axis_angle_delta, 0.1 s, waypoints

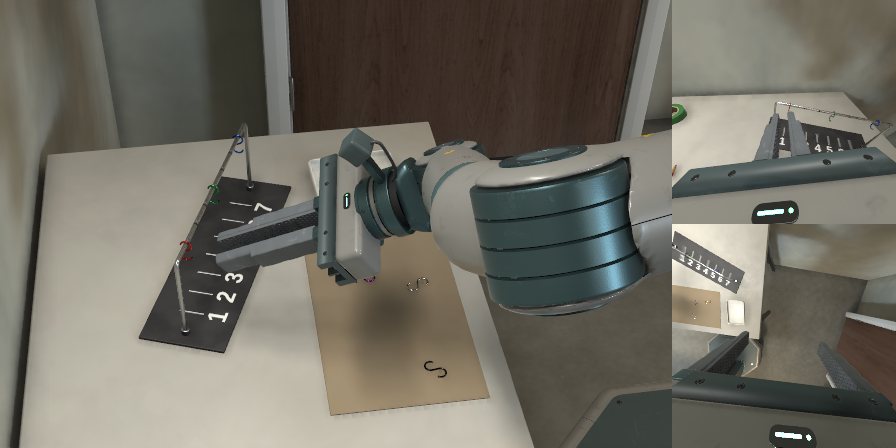R 557 -459 355, 0 0 -100, 0 -100 0, 128. L 705 1 119, 85 -25 -46, -14 -96 26, 15. Camera 703 870 927, -9 -74 -67, -99 13 -1

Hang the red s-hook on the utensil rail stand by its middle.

right position: 0.0 0.0 0.0; rotation: -0.72 -0.69 -0.06 0.1
left position: 0.9 -0.6 -1.3; rotation: 0.68 -0.41 -0.60 16.6
